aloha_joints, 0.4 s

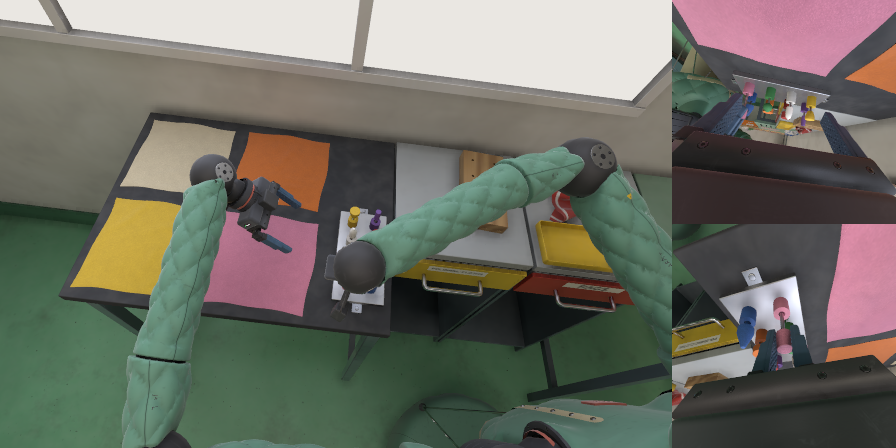R joints 108 -15 -88 95 -89 98 -53, 502 399 940, 33 -10 -94, 31 95 1, 19. L joints 95 81 -83 99 138 -98 -81, 631 516 963, -22 -67 -70, 95 -31 0, 110. Torso joints 453. Base. Camera 196 549 1709, 49 -16 -86, -19 -98 7
[1.658, 1.407, -1.449, 1.727, 2.407, -1.705, -1.422, 1.00, 1.893, -0.256, -1.533, 1.659, -1.558, 1.707, -0.920, 0.17, 0.453, 0.000, 0.000, 0.000]

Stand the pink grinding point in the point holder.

[1.658, 1.407, -1.449, 1.727, 2.407, -1.705, -1.422, 1.00, 1.883, -0.258, -1.544, 1.663, -1.567, 1.698, -0.914, 0.13, 0.453, 0.000, 0.000, 0.000]
